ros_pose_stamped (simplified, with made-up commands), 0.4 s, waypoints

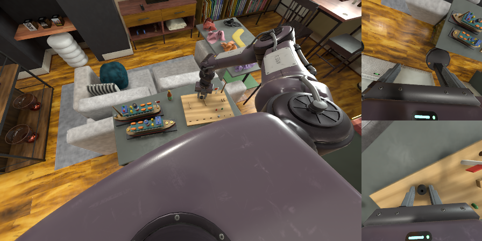R 475 -434 33, 0 -1 -100, -67 -74 1, 36. L 348 383 500, 0 0 -100, 0 -100 0, 110. Base. Head -31 65. Camera 107 -33 741, 36 -22 -90, -52 -85 0
right_pose: {position: {x: 0.4748, y: -0.4338, z: 0.0328}, orientation: {x: 0.933, y: -0.359, z: -0.001, w: 0.003}}
right_gripper: {position: 0.0357}
left_pose: {position: {x: 0.3480, y: 0.3827, z: 0.4996}, orientation: {x: 1.000, y: 0.000, z: -0.001, w: 0.000}}
left_gripper: {position: 0.1100}
base: {forward: 0.0000, left: 0.0000, turn_left: 0.000}
head: {pan: -0.548, tilt: 1.127}

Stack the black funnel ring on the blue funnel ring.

right_pose: {position: {x: 0.4750, y: -0.4335, z: 0.0329}, orientation: {x: 0.933, y: -0.359, z: -0.001, w: 0.003}}
right_gripper: {position: 0.0000}
left_pose: {position: {x: 0.3480, y: 0.3827, z: 0.4996}, orientation: {x: 1.000, y: 0.000, z: 0.000, w: 0.000}}
